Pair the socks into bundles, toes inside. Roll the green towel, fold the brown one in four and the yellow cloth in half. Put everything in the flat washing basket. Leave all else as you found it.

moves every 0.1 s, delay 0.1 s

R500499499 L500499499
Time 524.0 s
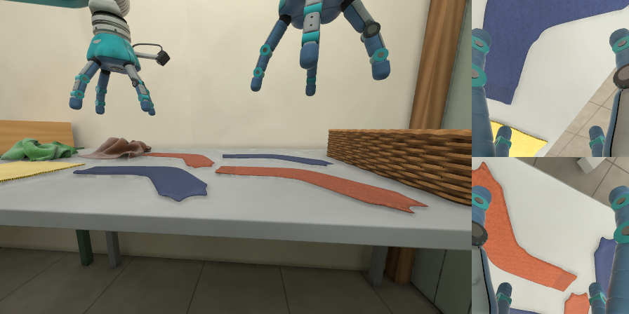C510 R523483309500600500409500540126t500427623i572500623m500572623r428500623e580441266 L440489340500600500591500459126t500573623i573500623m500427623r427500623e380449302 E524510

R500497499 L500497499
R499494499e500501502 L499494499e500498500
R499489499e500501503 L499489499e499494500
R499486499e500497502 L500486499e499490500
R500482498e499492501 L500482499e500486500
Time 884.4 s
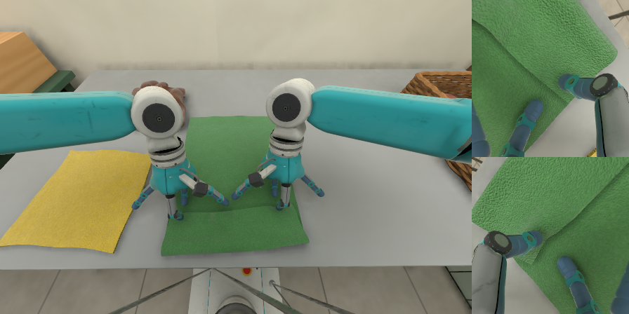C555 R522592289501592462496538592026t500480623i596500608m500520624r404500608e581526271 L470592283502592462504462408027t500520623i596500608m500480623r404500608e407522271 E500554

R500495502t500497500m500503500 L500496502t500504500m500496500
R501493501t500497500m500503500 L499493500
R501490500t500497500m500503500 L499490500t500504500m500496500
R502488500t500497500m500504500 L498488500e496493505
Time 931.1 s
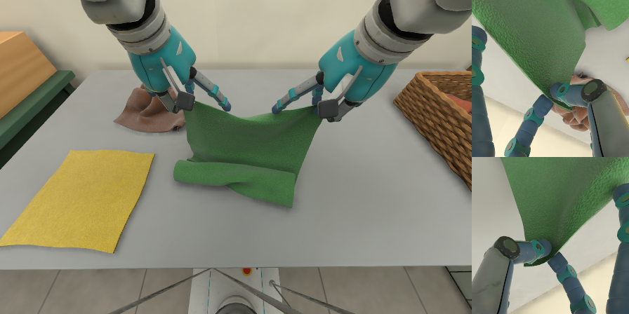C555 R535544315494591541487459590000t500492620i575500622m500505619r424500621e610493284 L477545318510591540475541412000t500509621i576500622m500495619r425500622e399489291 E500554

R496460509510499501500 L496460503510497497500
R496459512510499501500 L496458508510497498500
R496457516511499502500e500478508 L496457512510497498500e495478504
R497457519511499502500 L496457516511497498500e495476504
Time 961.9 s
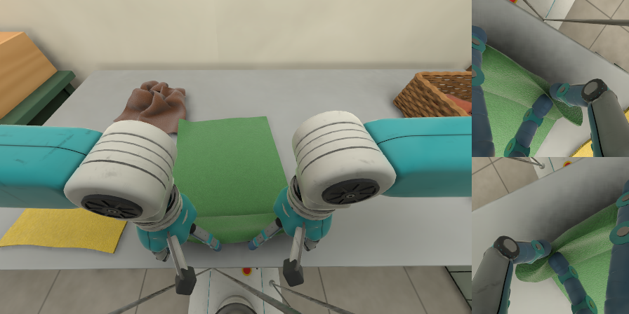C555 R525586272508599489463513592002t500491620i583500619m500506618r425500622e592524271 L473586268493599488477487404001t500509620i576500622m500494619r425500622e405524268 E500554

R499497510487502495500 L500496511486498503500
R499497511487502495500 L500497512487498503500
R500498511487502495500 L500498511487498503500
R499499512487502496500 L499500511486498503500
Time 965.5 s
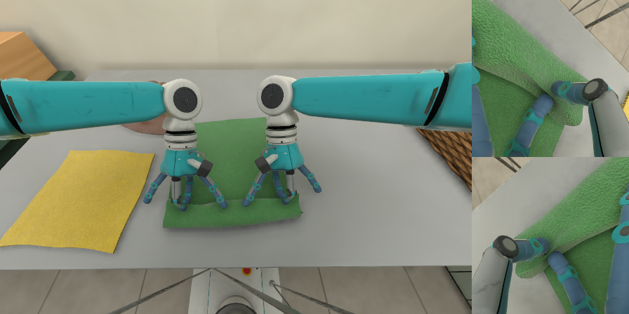C555 R525589288508581442481558579008t500488622i588500615m500509621r411500614e576520279 L472589284500581442492442419008t500512622i591500613m500490621r411500614e416521276 E500554

R501492499512500507500t500496501m500507502r493500494 L500492499512500495500t500504502m500493503r493500494
R501493498511500507500t500496500m500506500 L499493499512500494500t500504500i505500496m500494501
R501493499511500508500t500500499i503500497m500501500r497500497 L499494499513500494500t500501500m500499500
R500495498512499507500t500497500i503500497m500503500r498500498 L500495497513501495500t500503500m500497500r497500497
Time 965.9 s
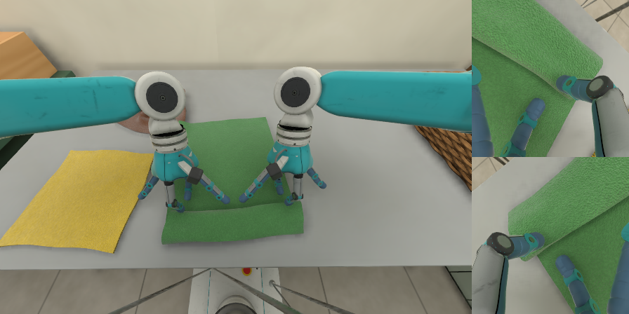C555 R525586288499591458475541588022t500482623i594500611m500518623r407500611e587520276 L472586284507591458488459410022t500518623i594500611m500482623r406500611e406521273 E500554

R500496497513497504500t500499500m500501500r498500498 L500496496514503497500t500501500m500499500
R500497495514496503500t500497500m500503500 L500497495514504499500t500503500m500497500
R500498494514496503500t500499500m500501500r498500498 L500497494514504499500t500501500m500499500r498500498
R501498493514496503500t500497500m500503500r496500496 L500498492515503499500t500503500m500497500
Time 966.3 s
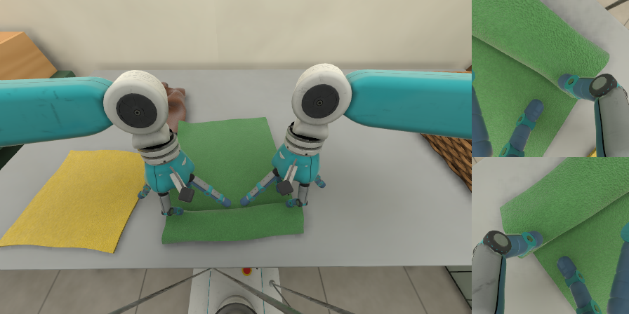C555 R525586287495597477469521593026t500480623i593500611m500520623r408500612e594521273 L472585283508597477483479404026t500520623i596500609m500480623r407500611e401521270 E500554

R500498491514496503500t500499500m500501500 L500498489515503499500t500501500m500499500
R500498489514496503500t500497500m500504500 L500498487514504499500t500503500m500497500r498500498
R500498488514496503500t500499500m500501500 L500498486514504499500t500501500m500499500
R501499487514496503500t500497500m500504500 L500499485515504499500t500503500m500497500r498500498
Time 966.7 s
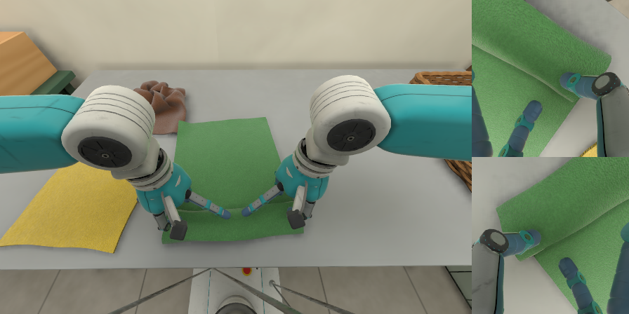C555 R525585284491599495463502593030t500478623i593500611m500522623r408500612e599521270 L472585279509600496478498402030t500522623i596500609m500478623r408500612e398522267 E500554

R500498487514496503500 L501499485515504499500t500502500r498500498
R500498490511497503500t500498500 L500498488511503499500r498500498
R500499495m500501500 Lr498500498
L500499499
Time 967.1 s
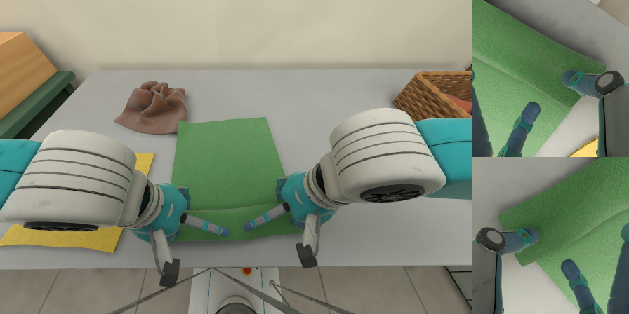C555 R525585280487598512459484590036t500476623i593500611m500525623r408500612e603523264 L472585274511598514474516405035t500524623i596500609m500476623r410500613e395524261 E500554

hold
Lt500499500r496500497
R500500495 L500501495
R500504488501500500500i503500497m500499500 L501504488501499500500m500501500r494500495
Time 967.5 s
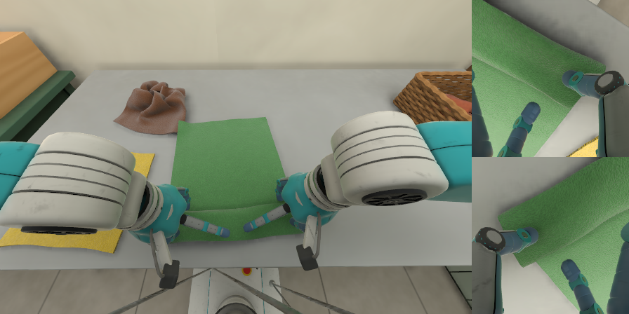C555 R525585279487598512459484590036t500476623i593500611m500525623r408500612e603523264 L472585273510599514474516405034t500524623i596500609m500476623r408500612e395525261 E500554

R501506484502499500500t500501500r497500497 L501506484502499500500r497500497
R501507484r496500496 L501507485502499500500t500499500r497500497
R501507488502499500500t500503499i503500497m500496499r496500497 L501507488502499500500
R500508492t500501500m500499500r496500496 L501508492m500501500
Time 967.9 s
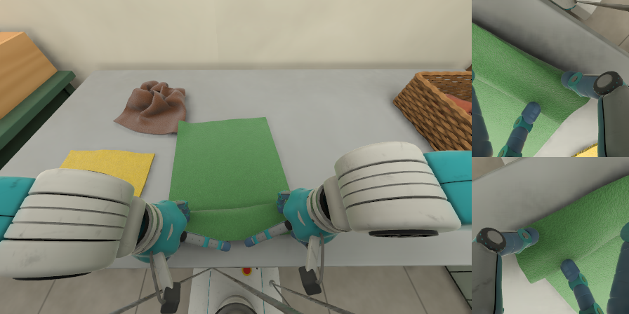C555 R525588274487598513458482589034t500476623i593500612m500524623r408500612e604525261 L473588268510598516475518405033t500523623i596500609m500477623r405500609e395527257 E500554

R500508495502500499500t500502500i503500497m500496499r497500497 L501508495502500501500e503503498
R501508497502500499500t500499501i504500497m500500501r498500498 L500508498503499501500t500499500
R501508499503500500500t500500501 L500508500503499500500m500501500
R500509500503500500500 L500508500503500500500
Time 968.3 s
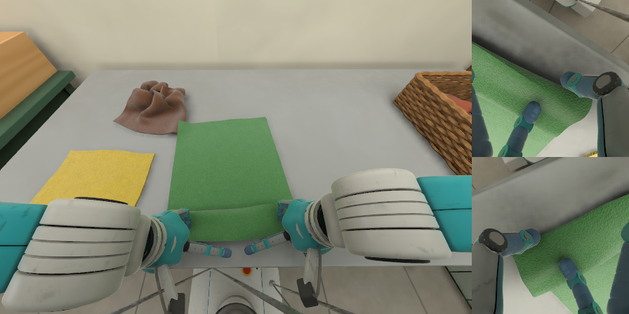C555 R525593272487598517458479588031t500477623i595500610m500522623r404500609e603528257 L473593267509598520476522405031t500522623i596500609m500478623r404500608e397529255 E500554

R499506500503500500500t500503499m500496499 L500506500503500501500t500498499m500503499
R500502500503500500500t500507497i499500501m500491496r502500502 L500503500t500493497i499500501m500510496r503500503
R500501500502500501500t500502499i500500499m500497499r500500501e501499500 L500501499502500500500t500495500i500500499m500504500r500500501
R500500499502500501500t500507498i499500501m500490496r502500502 L500500499503500500500
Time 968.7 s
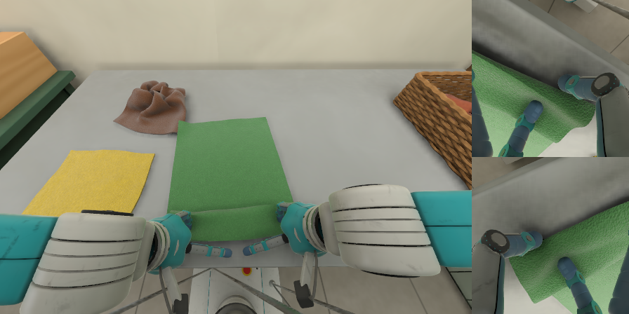C555 R525595272487597521458476587023t500482622i596500609m500518622r404500609e603528256 L473594267508597523476524406022t500518622i595500609m500482622r404500609e397530254 E500554

R501499500503501500500t500514493i497500503m500479489r503500503 L499500499503500500500t500499502m500502502
R501500499503501500500t500522487i495500504m500470479r506500505 L500500499503500500500t500497501m500503501
R500500499504500501500t500518489i494500505m500475482r507500505 L500500499504500500500t500496500m500504500
R500500500505500501500i495500504m500480486r506500505 L500500500505500500500t500498500m500504499
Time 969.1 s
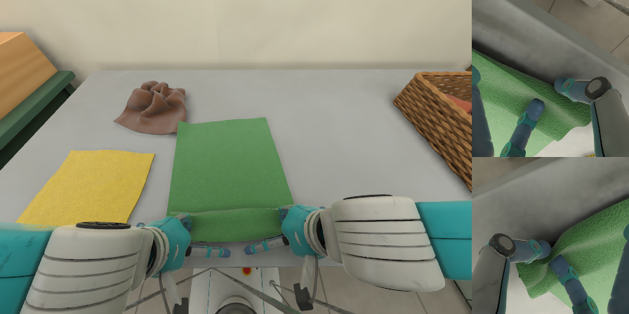C555 R525595272486596526459471586001t500491618i591500613m500506616r410500614e604529255 L473595267509595529476530408017t500514623i593500612m500483624r406500610e397531252 E500554

R500499500505500501500i495500504r506500504 L499501499506499500500t500490495i502500498m500517492r500500499
R500499499506500502500t500515491r506500504 L499501498507499499500t500482488i499500500m500528481r502500502
R501500499505500502500t500516490i497500502m500479484 L499500499505500499500t500478484i497500502m500533474r504500504
Rt500517489m500478484r504500502 L499500499t500483487i496500503m500528478r505500504
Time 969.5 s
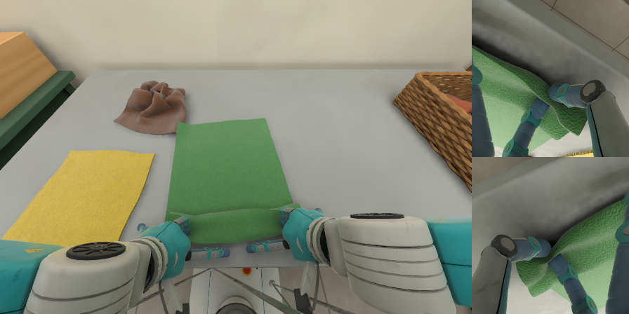C555 R525595272484593532460464584001t500491619i586500617m500506617r416500618e604530253 L473595267509593537477538410003t500507620i590500614m500490620r408500612e397532250 E500554

R500499500501500500500t500517489m500477483r503500502 Li497500502r505500504
Rt500517488i499500501r503500501 Lr505500503
Rt500518488i498500501m500476482r503500501
Ri499500501m500476481r502500501 Li501500499r502500502
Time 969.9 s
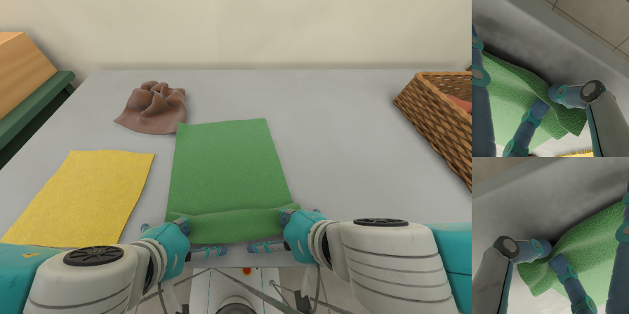C555 R525595272484593534460462584001t500492620i585500618m500506618r420500620e605530252 L473595267510592537477539411002t500506619i583500619m500491620r414500617e397532250 E500554

Rt500518487r503500501 Lr505500503
Ri502500498m500475480r504500502 Lr506500503
Rr503500501 Lr504500502
Lr503500502
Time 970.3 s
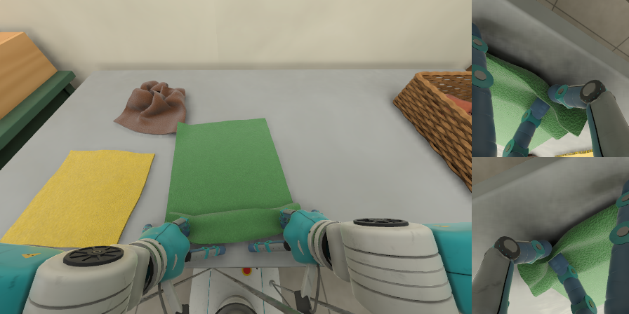C555 R525595272484593534460462584001t500492620i581500620m500506619r424500622e605530252 L473595267510592537477539411002t500506619i581500620m500491620r420500620e397532250 E500554

Lr504500502
Lr503500501
Lr501500500
R500498496499501499500 L500498496499500501500r501500500
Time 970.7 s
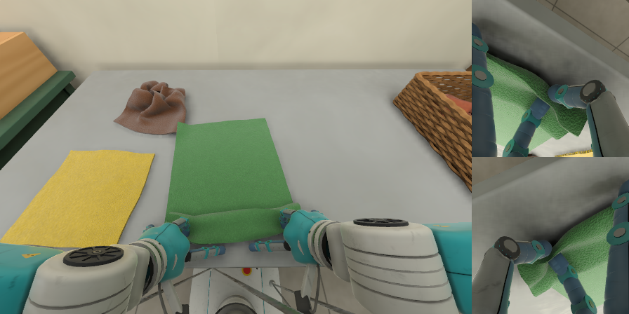C555 R525595272484593534460462584001t500492620i580500620m500506619r424500622e605530252 L473595267510592537477539411002t500506619i581500620m500491620r423500621e397532250 E500554

R501495489497502497500 L500495491496501502500r502500501
R501493485495502496500 L501493489494501503500t500483488
R501492486495502496500 L501492491494501504500
R500492490495502496500 L501492493494501504500
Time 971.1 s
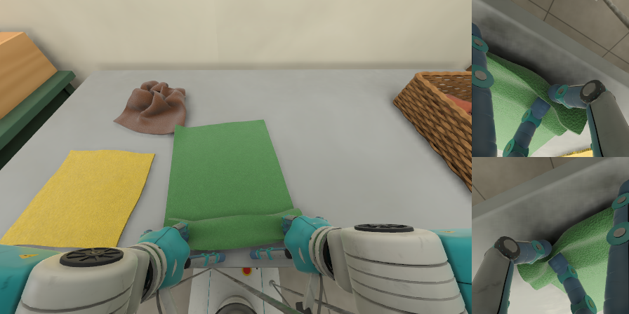C555 R526593267489595529461469587001t500492620i580500620m500506619r424500622e603531251 L473593263506595531474531408002t500507620i581500620m500491620r425500622e398532250 E500554

R500492493495502496500 L501492496493501503500
R500491497493502496500e494499509 L501491499492500503500e505497511
R500491500491502496500 L501491501491500503500
R500491502490502496500 L501491503490500503500
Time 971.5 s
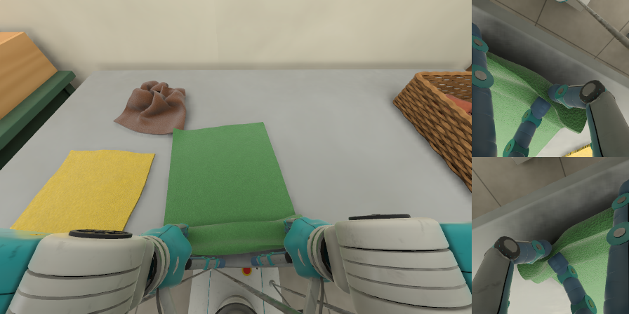C555 R526590265495598521462479590000t500492620i580500620m500506619r424500622e601531253 L473590262502598521473521406002t500507620i581500620m500492620r425500622e400532253 E500554

R500491503490502496500 L501490505490500503500
R500490504490501496500 L500491505490500504500
R500491505490501496500 L500492506490500504500
R499493506489502496500 L500492508488499503500
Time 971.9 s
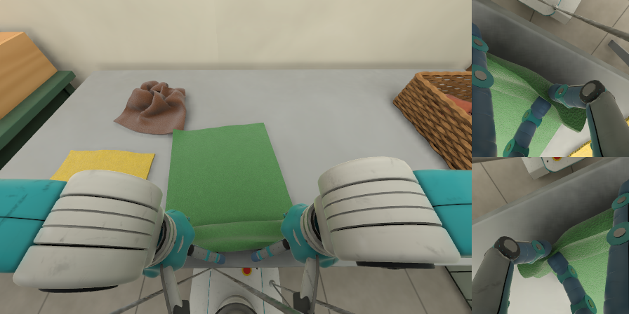C555 R526586266501600506463495593000t500492620i580500620m500506619r424500622e598530257 L474587263498600506472505404002t500507620i581500620m500492620r425500622e402530257 E500554

R499493508487502495500 L500492509486498504500
R499493510486502494500 L500493510485497504500
R499493513486502495500 L499494511485497504500
R499494514486502495500 L499495513486497504500
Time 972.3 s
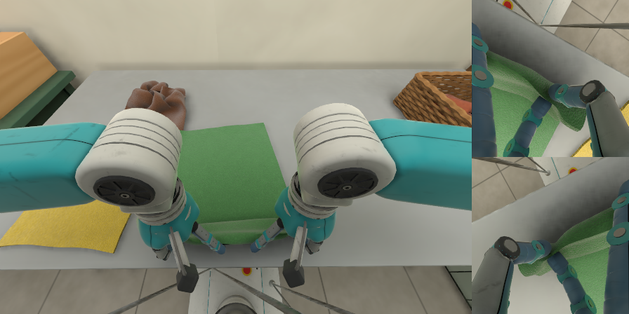C555 R526584270509599486466516593000t500492620i580500620m500505619r424500622e593529262 L474584267493599485475484405002t500507620i581500620m500492620r425500622e406529262 E500554

R499496514485502495500e484491520 L499496513486497504500
R498498514485502495500e485487523 L499497513485497504500
R498500515487502495500e484488520 L498500514486497503500e512492515
R498501515487503496500e483490517 L498502515487497503500e511488519
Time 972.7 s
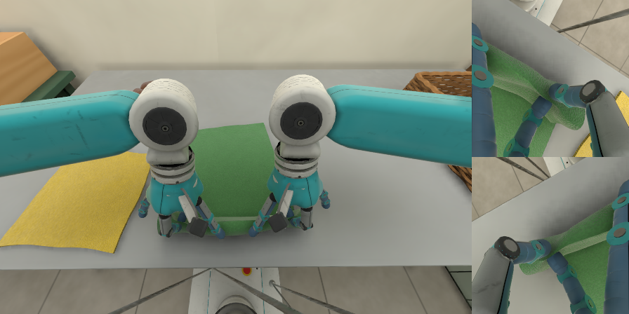C555 R525583275515592465470538588000t500492621i580500620m500505619r424500622e587526270 L473583272488592463480462410001t500507620i581500620m500493619r425500622e411527267 E500554

R499503516487503496500t500519486e481489518 L498503515487496503500e513490517
R499504515487503496500e478490516 L498504514486496503500e516494512
R498505514487503496500 L498505513486496502500
R498505512489502497500 L498505512489497502500
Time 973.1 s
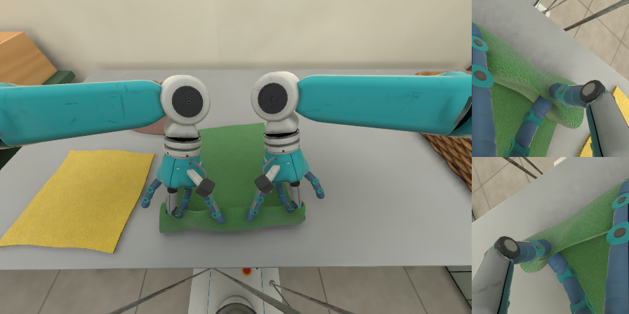C555 R524585283519581444478559578000t500491621i580500620m500505618r424500622e575520279 L472585279487581442488441420001t500508621i581500620m500493619r425500622e418523275 E500554

R499506510491502498500 L498506509491497502500t500481486
R499507509492502498500 L498507508492497501500
R500508508493502498500 L498508507493497501500
R499509507493502498500 L498509506493498501500
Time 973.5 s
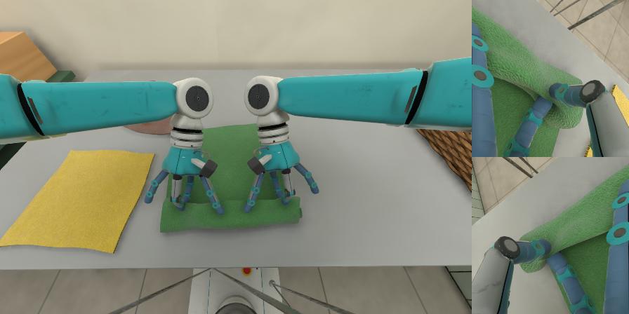C555 R523587286520573435482568571000t500491621i580500620m500505618r424500622e567519280 L472587283489573433492432427001t500508621i581500620m500493619r425500622e424522276 E500554

R500510506493502498500 L499510505493498501500
R500507503495501498500 L499507503495498501500m500525480
hold
R501500499
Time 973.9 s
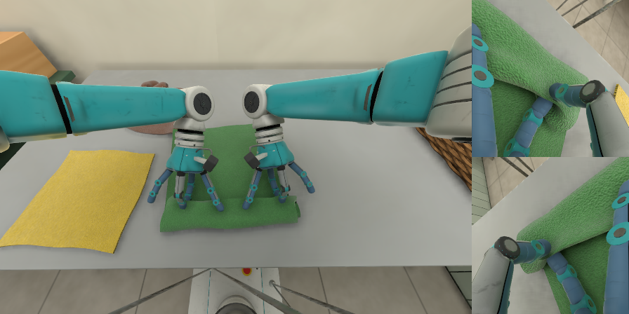C555 R523591288520566428485575565000t500491621i580500620m500505618r424500622e552517280 L471591285490566426494425434001t500508621i581500620m500493619r425500622e433521277 E500554

hold
hold
R500499500501500500500 L499500499501500500500
R500499500506500502500m500477482 L499499499506499499500m500524481
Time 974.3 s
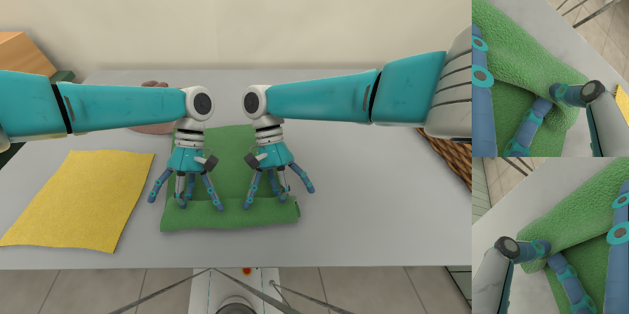C555 R523591288520567429485574565000t500491621i580500620m500505618r424500622e553517280 L471591285490567427494426433001t500508621i581500620m500493619r425500622e433521277 E500554

R501498500512500504500t500517488m500479484 L500498499512499499500t500483488m500523483
R501497499515501504500t500515490m500482487 L500497499515499498500t500485490m500520486
R500497499516501504500t500514491m500483489 L500497499516499498500t500488493m500516490
R500497500515501504500t500510494i506500496m500488493r495500498 L499498500516499498500t500492495m500511493
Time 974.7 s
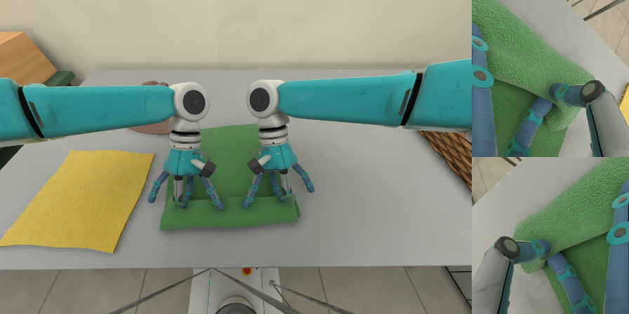C555 R523591289515581444481558579001t500491621i580500620m500505619r424500622e569520279 L471591285493581442494441419002t500508621i581500620m500493620r425500622e421523275 E500554

R500498500515500505500t500501499i511500492m500501500r488500494 L499498500515499498500t500493496m500509495
R500498501515500505500t500495502i516500488m500509504r485500491 L500499500515499497500t500496498m500506497r494500497
R500498501514500504500t500493502m500512504 L500499500515499497500t500503500i508500495m500498501r488500494
R500498502511500503500t500492502m500512504r491500493 L500498501511500498500t500507502i512500491m500492503r480500487
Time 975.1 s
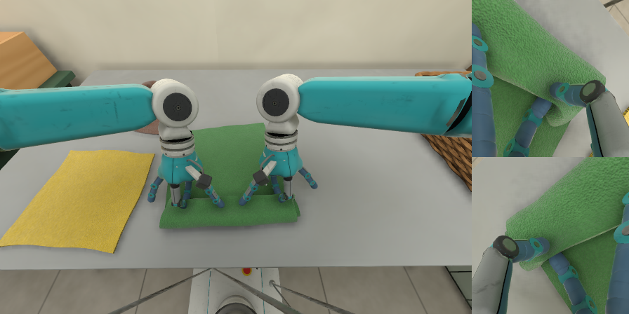C555 R523591290510591460479541589008t500488622i590500614m500510621r413500615e578521278 L471591286496591459493459409004t500509621i581500620m500492621r422500621e414523273 E500554

R499499504508499503500i503500497m500507502r493500494e509497501 L500499502508500499500t500508502i512500491m500491503r485500489
R499500505506498502500i501500499m500503500 L500499503506500500500t500509502m500491502
R500499507506498501500t500498500m500502500 L500500503506500500500t500505501r494500495
R499499507506499501500i501500499 L500500504506500499500t500504500r496500496
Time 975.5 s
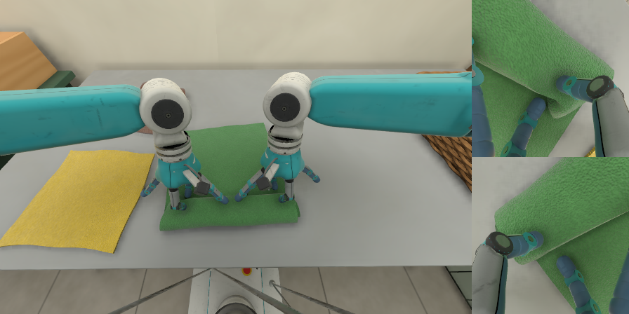C555 R523591292507596473475528593024t500481624i596500609m500518623r405500609e583520278 L471591287497596472493471404023t500519623i591500613m500482623r408500612e410523271 E500554

R499499508506499502500 L500499504506500499500r498500498
R499499510504499501500 L499499505505500500500t500502500r497500497
R499499512503499501500m500501500 L499499506503499500500i503500497r498500498
R499499512502499501500 L499499506502499500500r498500498
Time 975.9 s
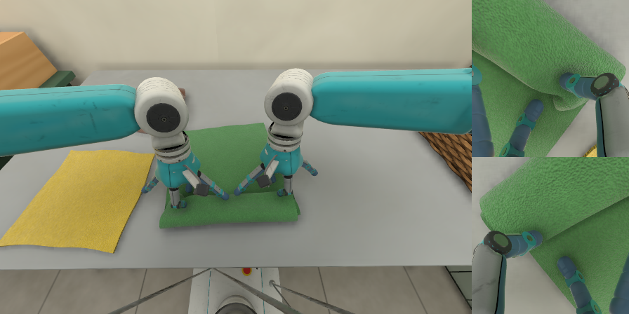C555 R522591297505598479474521594026t500480624i596500609m500519623r404500608e583519279 L471591290498598478494478403027t500521623i591500613m500481623r407500612e408523271 E500554

R500498509502498501500t500499500m500502500 L499498505502499500500t500501500m500499500r498500498
R500494504503498502500 L499495502503500498500i504500497r498500498
R500490499503498504500t500498500m500502500 L499490500504502496500m500498500r496500496
R500487496503498505500 L500486497505503496500e487495500
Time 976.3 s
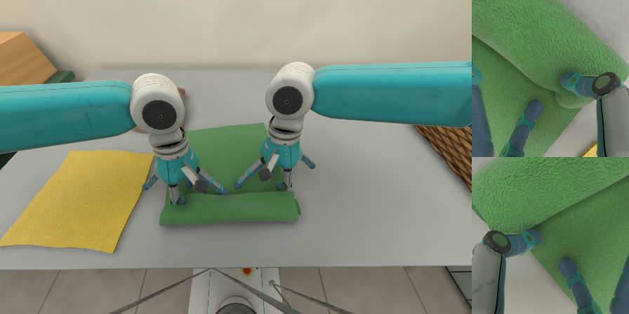C555 R522590300503598483471518594028t500480624i596500609m500521623r404500608e583518279 L471590291500598481493481402029t500522623i592500613m500480623r409500613e407523271 E500554

R501485496504497505500t500498500m500502500 L501484496505503496500i503500497m500498500r495500496
R502486495504497505500 L500486496504502496500i503500497
R501489494504498505500t500498500 L499489495504502496500m500498500r498500498
R500493493504498504500m500501500 L500494494506503497500r498500498
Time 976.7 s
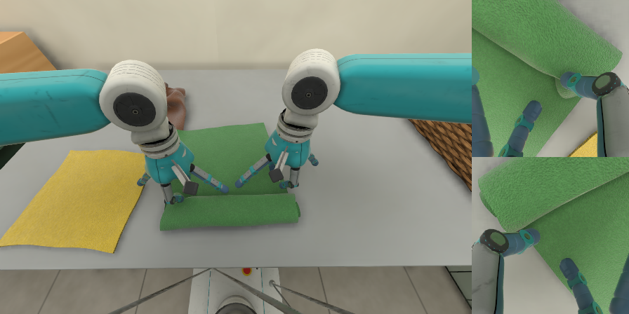C555 R522584298497599488466510594032t500477624i596500609m500523623r404500608e590517278 L471584290506599488489489401031t500522623i593500611m500478623r405500610e402521270 E500554

R501497492505497503500m500501500 L500497493506503498500t500501500r498500498
R501499490506496502500 L500499491506502499500
R501499489506496502500t500499500m500502500 L500499490507502500500t500502500m500499500
R501499488506497502500 L501499488507502500500t500501500r497500497
